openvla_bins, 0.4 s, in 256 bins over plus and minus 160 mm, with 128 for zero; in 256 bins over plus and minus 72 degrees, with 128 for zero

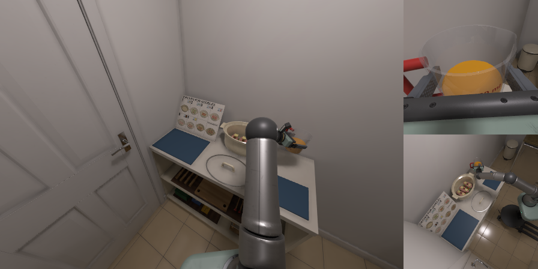R 576 37 807, 96 17 21, 7 62 -78, 100. Base. Head -5 38. Camera 739, 0 -79 -62

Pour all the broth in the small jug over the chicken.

74 94 144 128 121 122 213 128 128 128 128 128
